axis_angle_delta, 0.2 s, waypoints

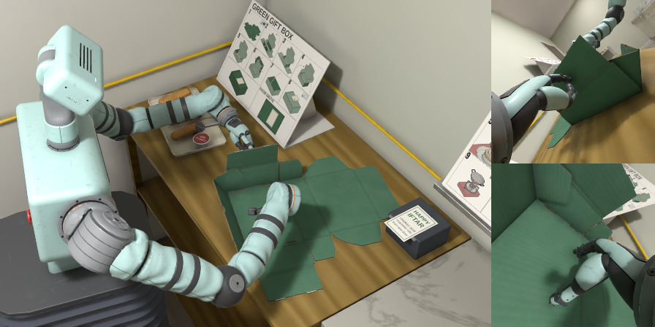R 523 11 12, 2 2 -100, 39 92 3, 81, tips 13 -11 102, 18 89 104, 4 90 105. L 504 207 70, 20 -58 -79, -26 74 -61, 0, tips 27 -66 79, 28 -103 96, 4 -34 54. Base. Camera 65 -1131 1372, 22 69 -69, 95 -32 -2

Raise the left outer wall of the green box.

right position: -0.2 -0.1 -1.5; rotation: -0.61 0.70 0.37 1.3; gripper: 7.2; thumb: -0.2 0.5 0.1; middle: 0.3 -0.4 0.2
left position: -0.1 -3.8 -0.5; rotation: 0.95 0.32 0.00 1.4; thumb: 0.0 0.0 0.0; index: -0.4 0.4 0.3; middle: 0.0 0.0 0.0
base: 0.0 0.0 0.0
